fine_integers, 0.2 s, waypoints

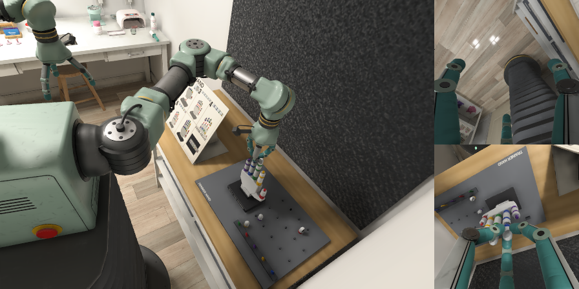R 130 -604 237, 1 1 -100, 78 -63 0, 9, tips 0 -12 145, 11 7 145, -11 7 145. L 482 -14 336, 0 0 -100, 0 -100 0, 142, tips 0 82 147, 71 -41 147, -71 -41 147. Base. Camera -326 -276 820, 65 -26 -71, -27 -96 11
12993,-60410,23672,-28283,-13569,-166,922,0,-1158,14492,1139,718,14519,-1080,682,14489,48194,-1367,33646,-31396,-9,32,14210,0,8201,14657,7110,-4105,14653,-7109,-4104,14653,0,0,0

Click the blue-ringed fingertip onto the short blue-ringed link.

12896,-60290,23582,-28259,-13547,-325,3299,0,1835,12321,-2447,-1433,11082,2470,-1370,11156,48210,-1348,33629,-31412,-1,9,14210,0,8202,14656,7110,-4105,14653,-7109,-4104,14653,-14,1,10
